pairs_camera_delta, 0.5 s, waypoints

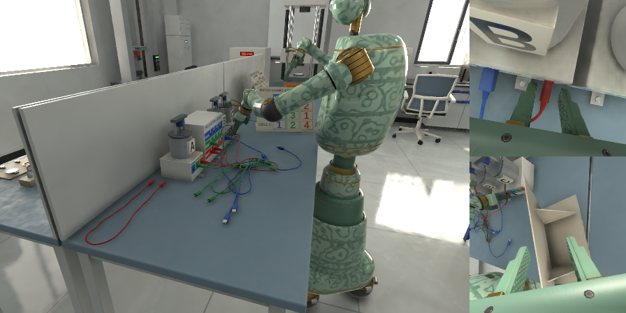R 331 -518 1658, -51 86 -9, 0 10 99, 50. L -6 -126 1405, -41 78 48, 30 -38 88, 30. Base. Camera 499, 1 -92 -40

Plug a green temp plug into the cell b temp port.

R: position x=+0 y=+0 z=+0 | L: position x=+7 y=-13 z=-11 rotation rx=+0.0 ry=+0.0 rz=-0.1 | base forward=+0 left=+0 turn_left=+0.0
